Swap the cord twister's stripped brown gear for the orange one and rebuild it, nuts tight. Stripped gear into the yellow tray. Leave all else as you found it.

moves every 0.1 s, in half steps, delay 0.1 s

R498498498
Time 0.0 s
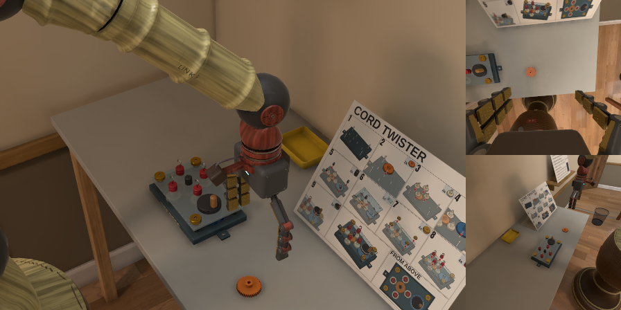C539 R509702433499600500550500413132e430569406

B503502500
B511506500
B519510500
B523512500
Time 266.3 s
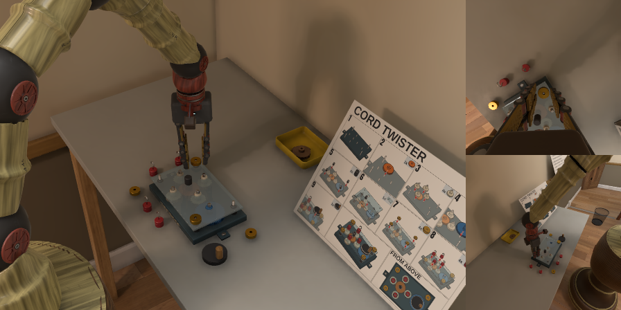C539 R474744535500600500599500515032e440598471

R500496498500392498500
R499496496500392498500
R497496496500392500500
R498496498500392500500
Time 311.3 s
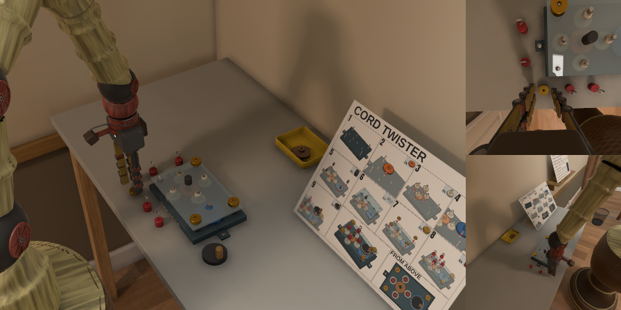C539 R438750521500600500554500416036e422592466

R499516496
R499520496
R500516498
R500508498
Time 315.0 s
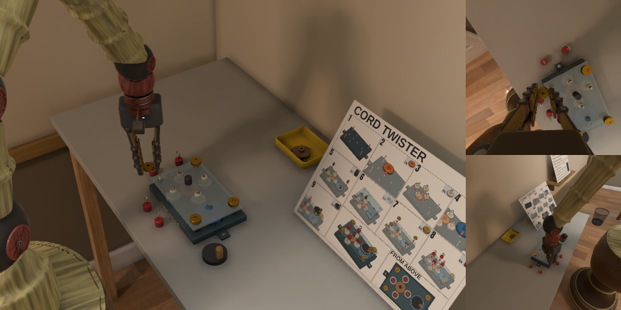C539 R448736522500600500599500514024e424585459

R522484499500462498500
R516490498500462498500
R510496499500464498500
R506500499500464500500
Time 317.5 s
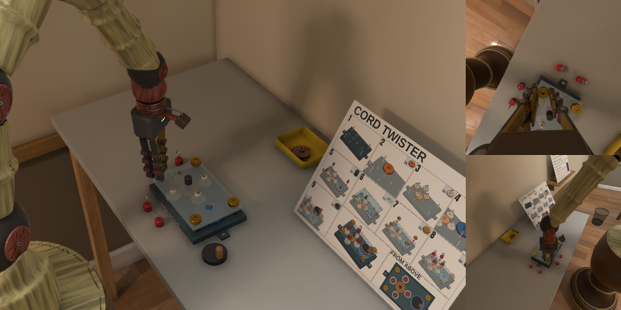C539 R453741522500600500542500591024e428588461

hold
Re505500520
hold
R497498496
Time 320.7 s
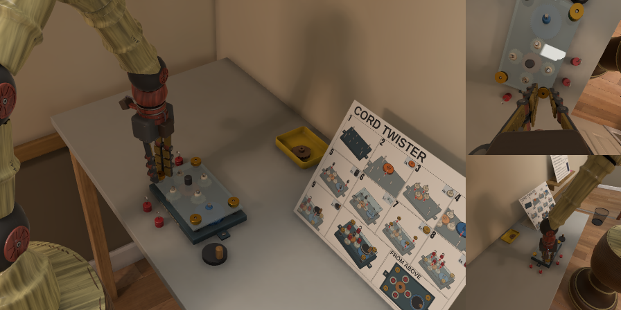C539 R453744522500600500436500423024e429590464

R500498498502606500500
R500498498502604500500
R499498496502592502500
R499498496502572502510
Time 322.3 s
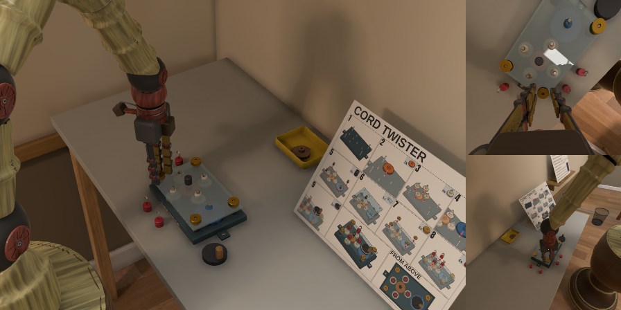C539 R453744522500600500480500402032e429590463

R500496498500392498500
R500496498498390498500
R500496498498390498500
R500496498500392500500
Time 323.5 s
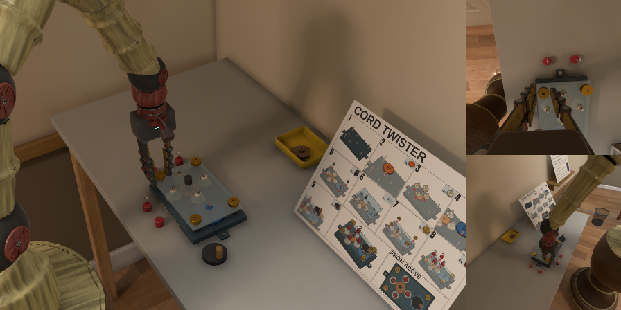C539 R454744522500600500579500561032e429590464

R497496496500392498500
R498496498500392498500
R500496498500392498500
R499498496500392498500
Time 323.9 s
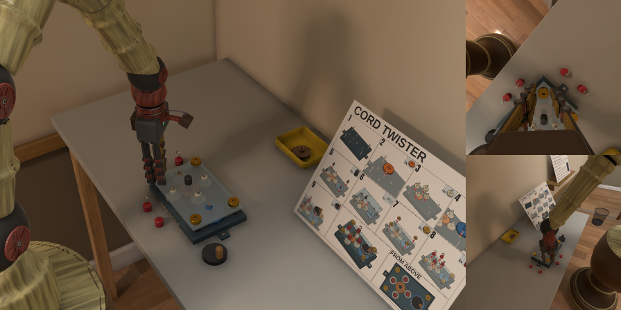C539 R453744522500600500511500599032e429590463

R499496496500392498500
R500496498500394500500
R500496498500406500500
R500496498500426500500
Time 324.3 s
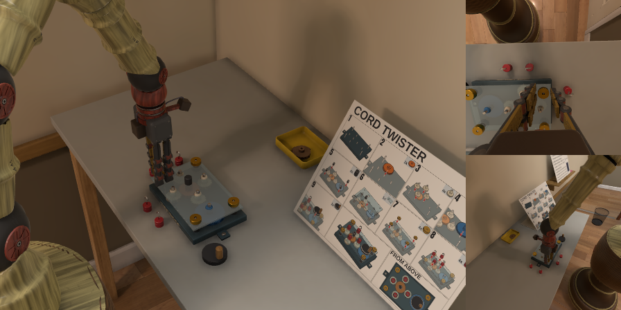C539 R453744522500600500437500578032e429590463

R497496496500458498500
hold
R499496496500498500500
R502496498500500500468
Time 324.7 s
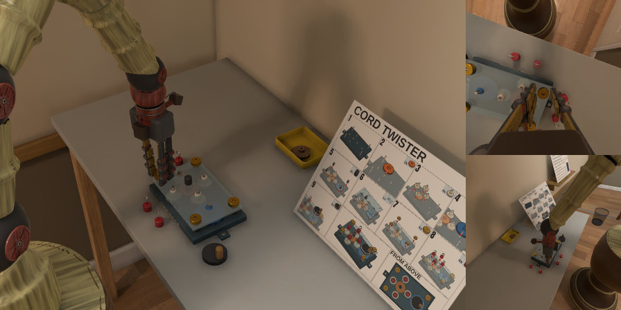C539 R453744522501600500419500559032e429590463

hold
hold
hold
hold
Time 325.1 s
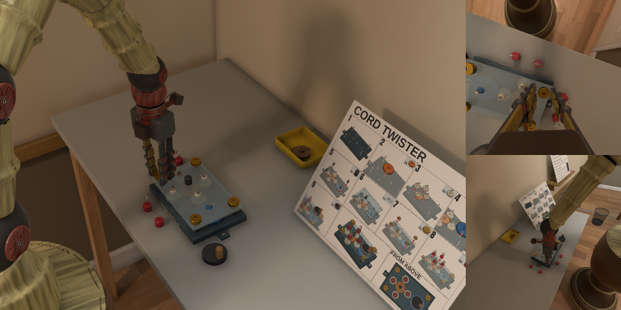C539 R454744522501600500419501559032e429590464

hold
hold
hold
hold
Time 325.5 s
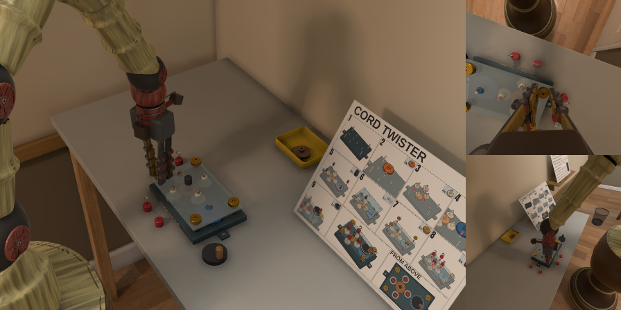C539 R453744522501600500419500559024e429590464

hold
R500496498500530502500
R500496498500562502500
R499496496502586500500
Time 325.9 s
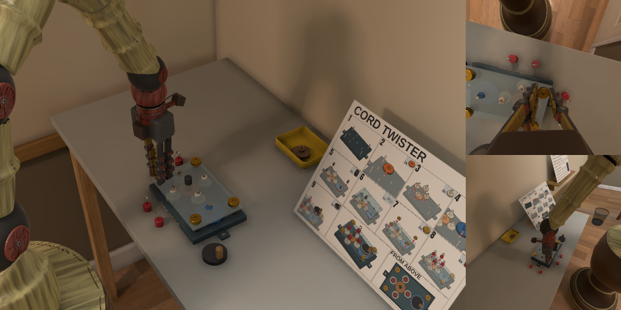C539 R453744522500600500429500570024e429590464

R499496496502600500500
R499498496502606502500
R499498496502608502500
R499498496500610502500
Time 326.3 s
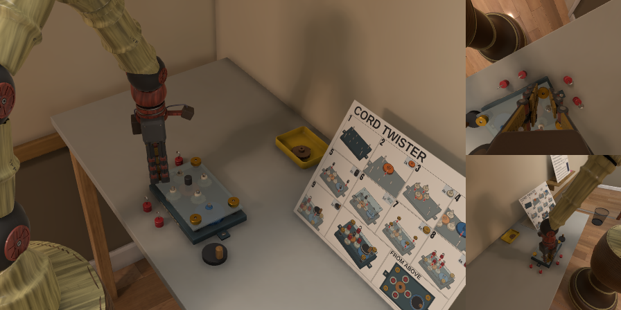C539 R453744522500600500495500600024e429590463

R499498496500610502500
R499498496502608502500
R499498496502608502500
R499498496500610502500
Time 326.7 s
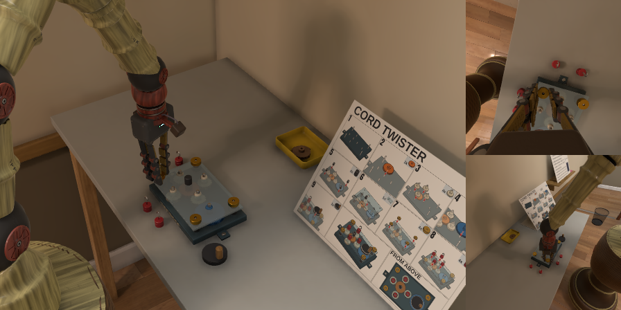C539 R453744522500600500569500573024e429590463

R499498496500610500500
R499498496500608500500
R497498496500608502500
R497498496500610502500
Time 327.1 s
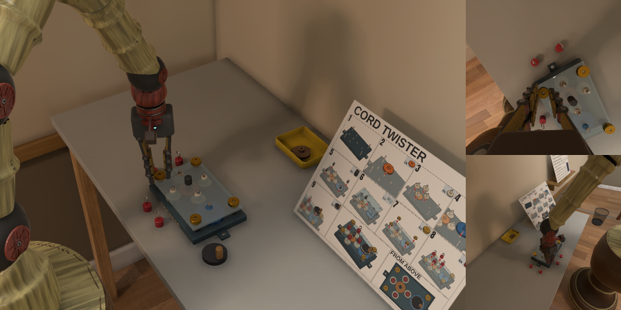C539 R454744522501600500600499500024e429590463

R497498496502610502500
R497498496502608502500
R499498496502608502500
R499498496500610502500
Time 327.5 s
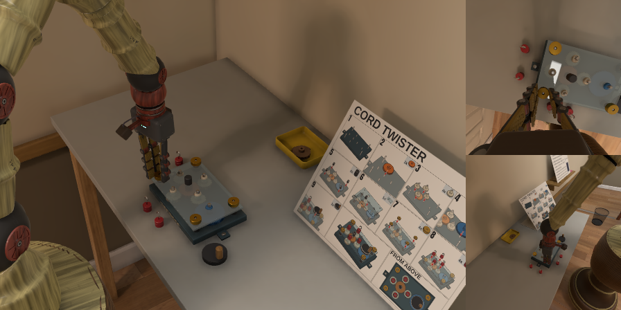C539 R454744522501600500569499428024e429590463

R499498496502610502500
R497498496502608502500
R498498498502608502500
R500498498502610502500
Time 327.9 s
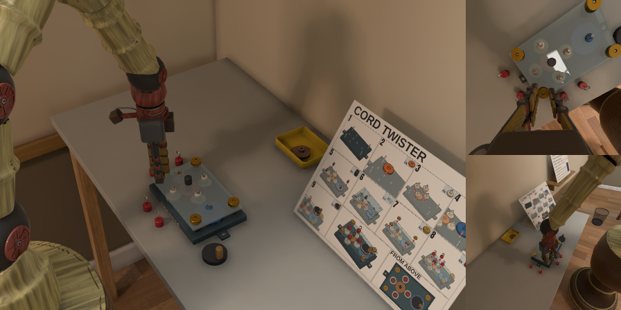C539 R454744522501600500495500400024e429590463

R500498498502610502500
R500498498502608502500
R500498498502608502500
R500498498502610502500
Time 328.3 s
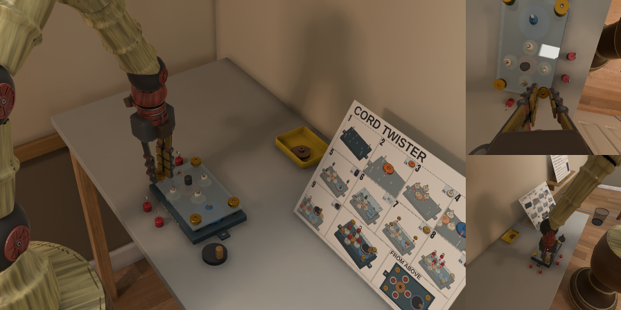C539 R453744522500600500424500435024e429590464

R500498498500606500500
R500498498500592500500
R500498498500574500510
R500498498502540500508
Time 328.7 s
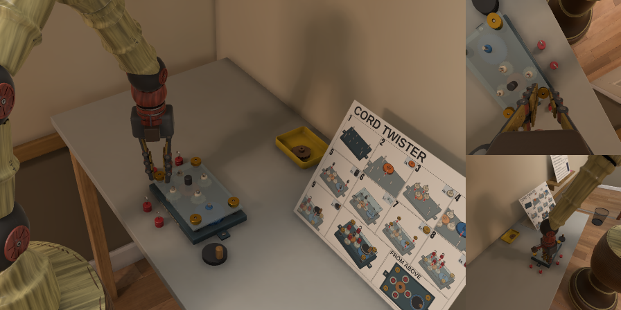C539 R453744522500600500400500502024e429590464

R500498498502504500500
R500498498500468500500
R500498498500440500500
R500496498500416500500
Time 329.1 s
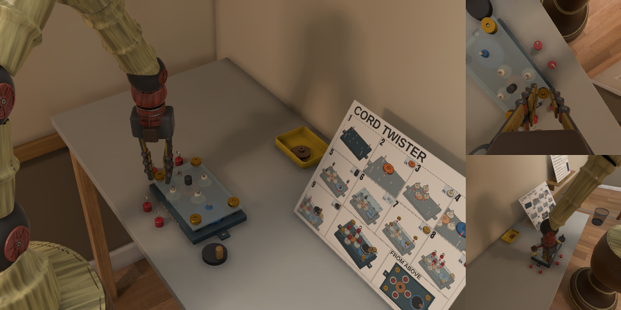C539 R453744522500600500400500497031e429590464

R499494496500400498500
R498494498500392498500
R498496498500392500500
R500498498500392500500
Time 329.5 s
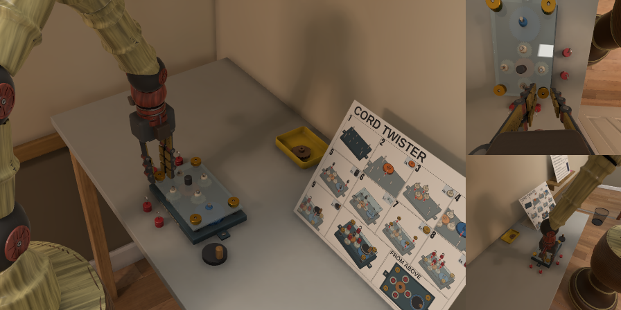C539 R453744522500600500428500430032e429590463

R501496496500392498500
R499496496500392498500
R498496498500392498500
R498498498500392498500
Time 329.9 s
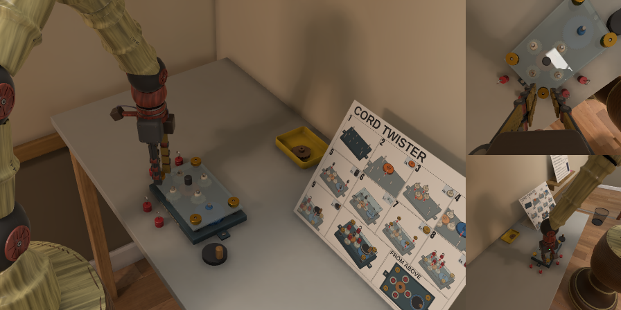C539 R453744522500600500500500400032e429590463

R500496498500392500500
R499496496498392500500
R502496498500392498500
R500496498500390498500
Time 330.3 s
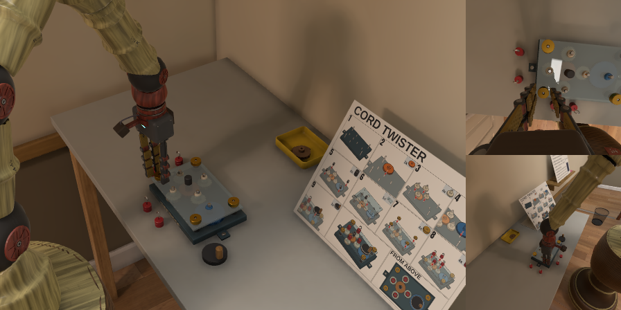C539 R453744522500600500572500431032e429590463

R499496496500390498500
R498496498500392498500
R500496498500392498500
R500496498500392498500
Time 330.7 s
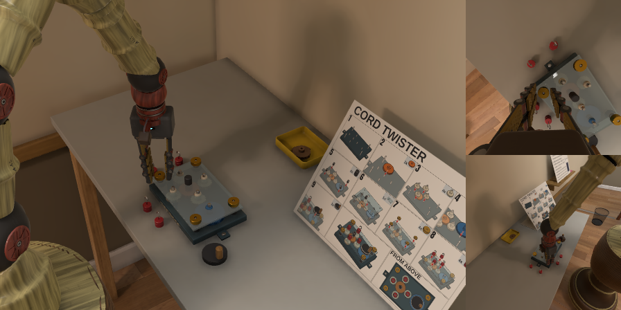C539 R453744522500600500600500505032e429590463

R499498496500392500500
R499498496500392500500
R500496498500392498500
R500496498500392498500
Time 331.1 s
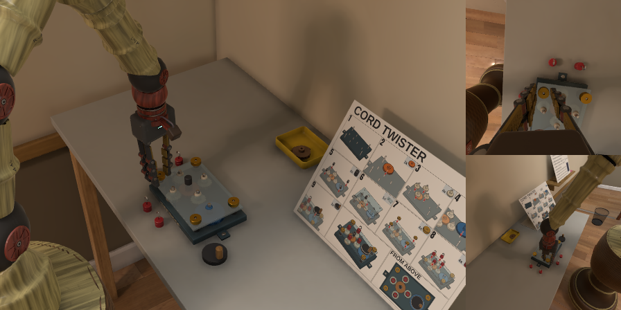C539 R454744522500600500566500575032e429590463

R498496498500392498500
R500496498500392498500
R500496498500392498500
R499496496500392498500
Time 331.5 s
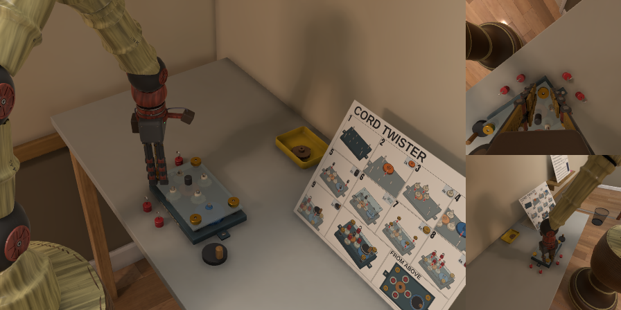C539 R454744522500600500491500600032e429590463

R497496496500394500500
R498496498500408500500
R500498498500426498500
R499498496500458498500
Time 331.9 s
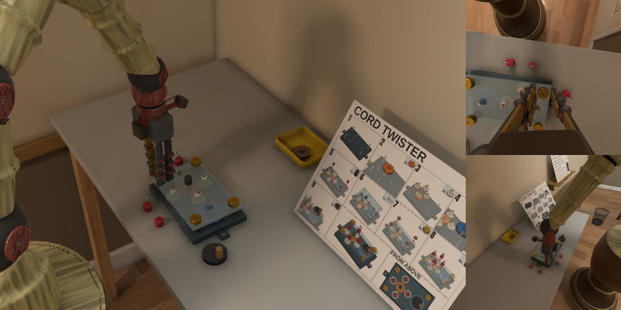C539 R453744522500600500427500569032e429590463

R499496496500486500500
hold
R500496498500500500468
hold
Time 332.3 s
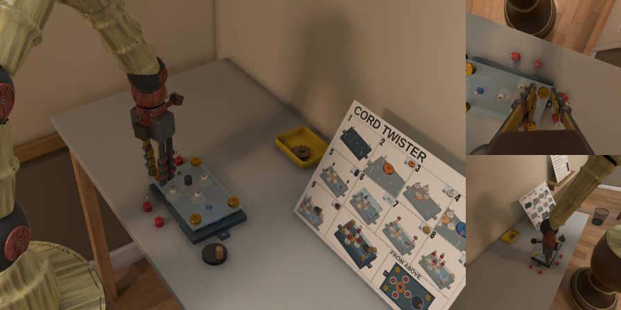C539 R453744522500600500419500559032e429590463

hold
hold
hold
hold
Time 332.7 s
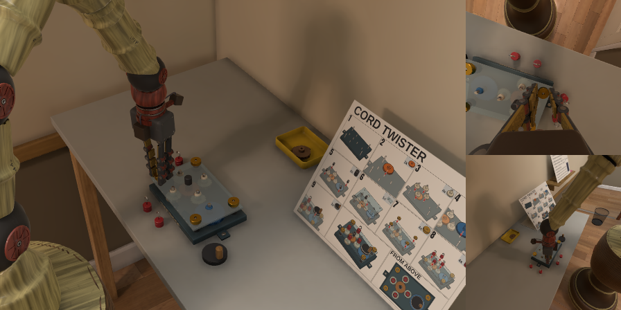C539 R453744522500600500419500559025e429590463

hold
hold
R500496498500530500500
R500496498502562502500
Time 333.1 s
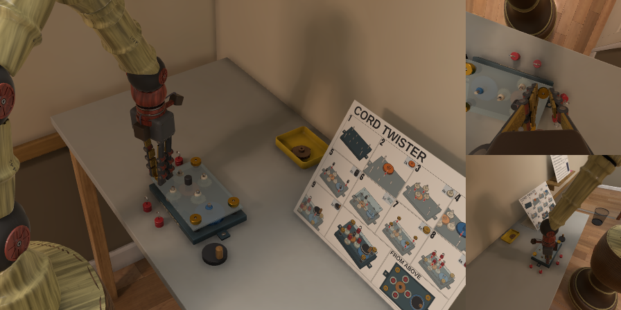C539 R453744522500600500421500561024e429590463

R499496496502586502500
R499496496500600502500
R499496496500606502500
R499496496500608502500
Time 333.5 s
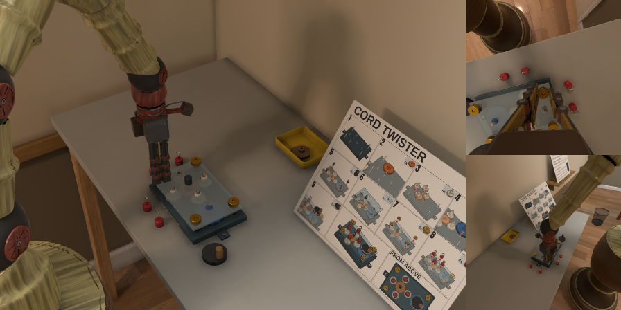C539 R453744522500600500475500597024e429590463

R499496496500610500500
R499496496502610500500
R499496496502608502500
R499498496502608502500
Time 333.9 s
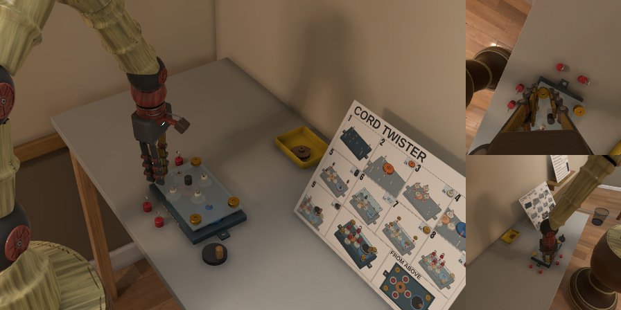C539 R453744522501600500553500585024e429590463

R499498496500610502500
R499498496500610502500
R499498496500608502500
R497498496500608502500
